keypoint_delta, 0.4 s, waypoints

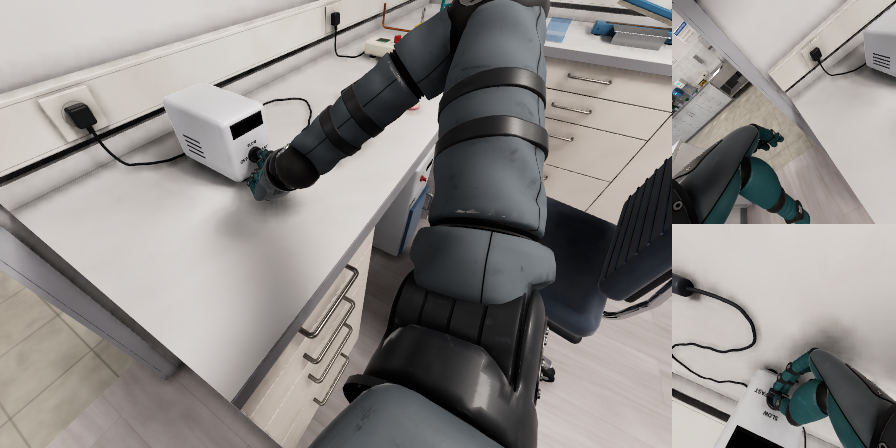R -148 338 495, -57 1 82, 0 100 0, 3, tips 16 37 123, 24 55 126, 10 55 125, -9 40 60, -21 39 54. L -330 197 151, 0 100 0, 85 0 -53, 96, tips 15 12 123, 21 -106 124, 4 -106 125, -13 -107 122, -28 -104 102. Camera 397, 0 73 68, 100 0 0

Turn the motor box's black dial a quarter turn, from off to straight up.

R501492501501518501497508496t502524489i497486494m496487493r499501497l500501497 L500500500501500500501500500
